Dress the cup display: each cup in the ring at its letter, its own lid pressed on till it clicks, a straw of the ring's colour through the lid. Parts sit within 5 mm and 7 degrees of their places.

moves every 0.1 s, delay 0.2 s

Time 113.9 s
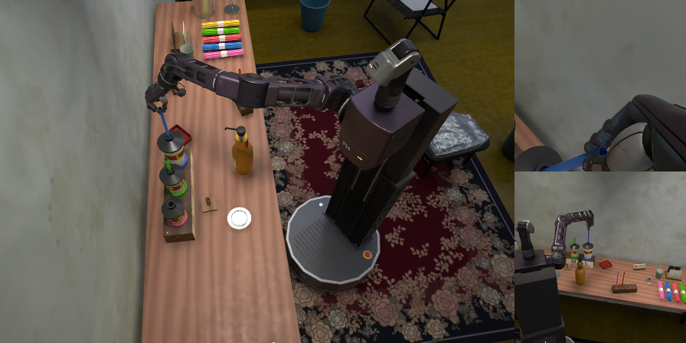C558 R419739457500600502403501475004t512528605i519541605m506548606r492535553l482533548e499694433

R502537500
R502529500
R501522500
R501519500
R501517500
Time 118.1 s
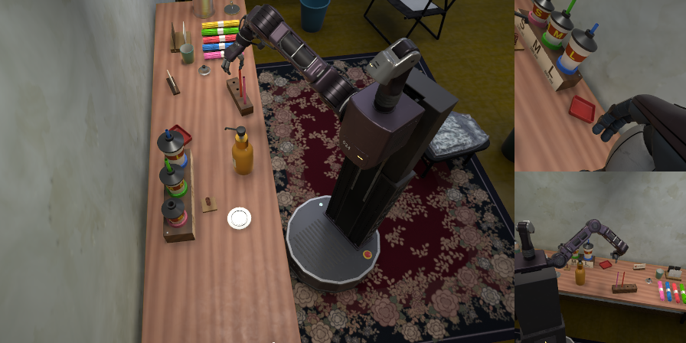C558 R479763533499600501412500453040t513513604i520566605m506566605r492534556l482533550e512683496

R509518510500499500500
R504512502
R501505499
hold
hold
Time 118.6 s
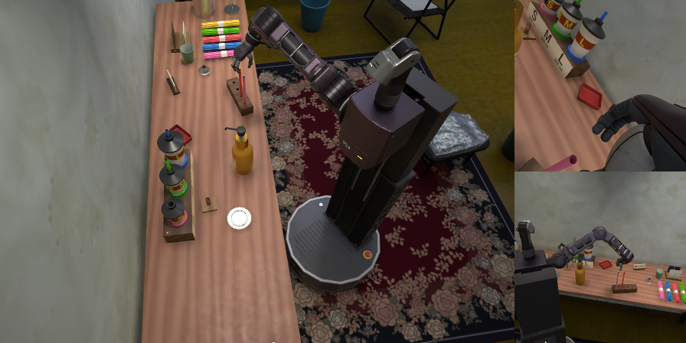C558 R488773545499600500413499450040t513513604i520566605m506566605r492534556l482533550e514692506

hold
hold
R499501498
hold
R499501498
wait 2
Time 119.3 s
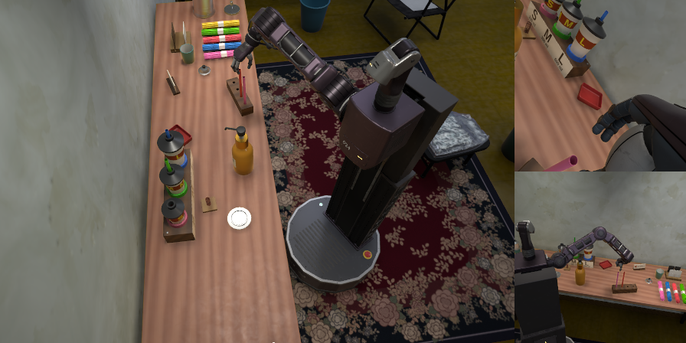C558 R488773544499600500413499450040t513513604i520566605m506566605r492534556l482533550e514692505

hold
R501508498t500505500i500495500m500496500
R502516497
R502525497i500495500m500496500
R502528497500500499500t500504500i500495500m500496500
R501526498i500495500m500496500
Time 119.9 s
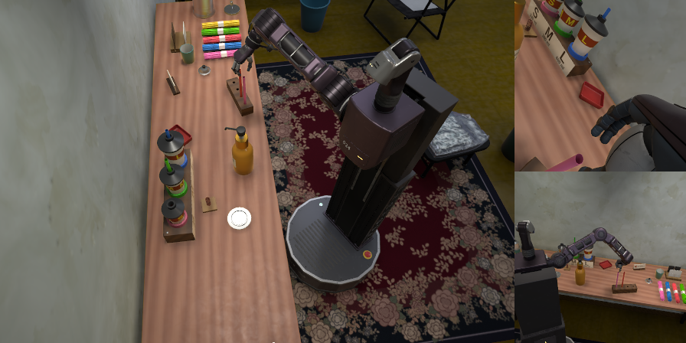C558 R488777544499600500413499450032t513517604i520562605m506562605r492534556l482533550e514693506

R501520498t500503500i500495500m500496500
R500511498t500504500i500495500m500496500
R500505498i500495500m500496500
Rt499504500i500495500m500496500
Rt499504500i500495500m500496500
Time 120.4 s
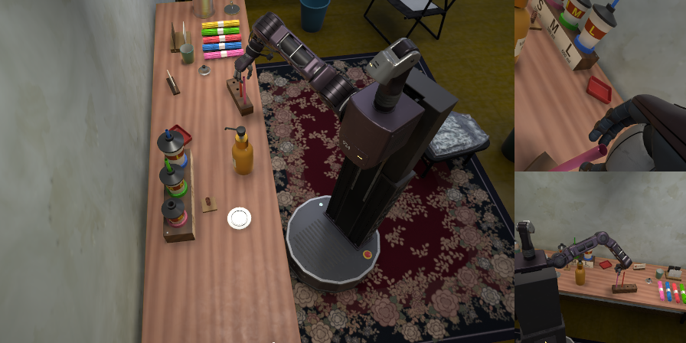C558 R488787544500600500413500450021t513522604i520554605m506557605r492534556l482533550e514699510

Rt500504500i500494500m500496500
Rt500504500i500494500m500496500
Rt500504500i500494500m500496500
Rt500504500i500494499m500496500
Rt500505500m500495500
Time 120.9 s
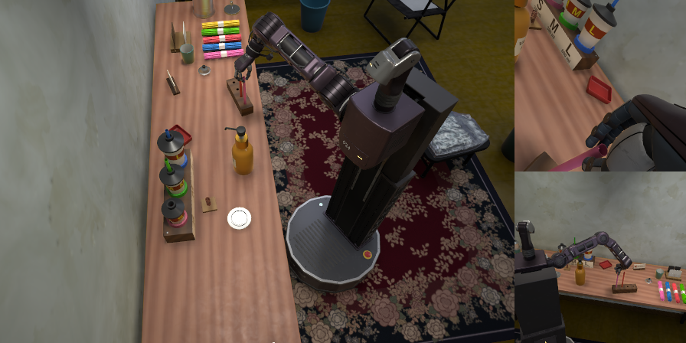C558 R488787544500600500413500450008t513527604i520546606m506551605r492534556l482533550e514699510

Rt500502499i499498499m500499499
Rt501507497i498497499m499498498r500500499
Rt501512495i498496498m499496497r500500497l500500498
Rt501512496i498495498
Rt501509497l501500498
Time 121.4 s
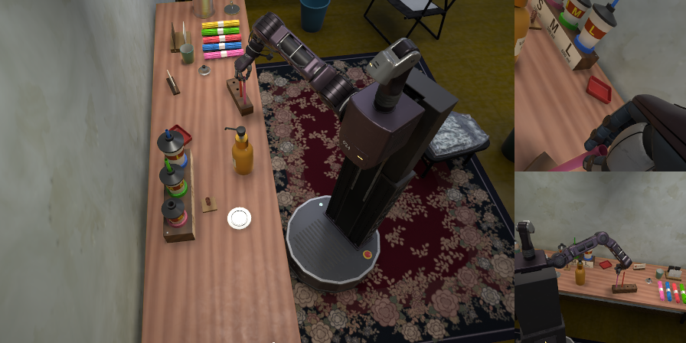C558 R488787544500600500413500450004t513529604i520543605m505549605r492534555l482533550e514699510

Rt500506498i499497499m500497499r500500498l501501498
R501496499t500504499i500498499m500498499r500500498
R501489499t500503500r500500498l500500498
R500479498i500499500m500499500r500501498
R500470498
